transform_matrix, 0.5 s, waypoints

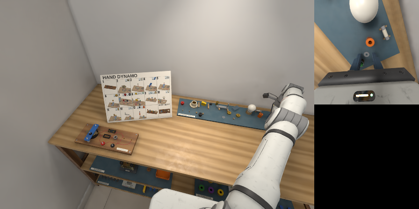R 719 -384 34, 0 0 -100, 91 -41 0, 33. Base. Camera 3 169 730, 69 16 -71, 23 -97 0
matrix: 0.407 0.913 0.000 0.719 0.913 -0.407 0.001 -0.384 0.001 0.000 -1.000 0.034; gripper: 0.033
base: 0.000 0.000 0.000

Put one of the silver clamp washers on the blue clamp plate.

matrix: 0.407 0.913 0.001 0.719 0.913 -0.407 0.001 -0.385 0.001 0.000 -1.000 0.019
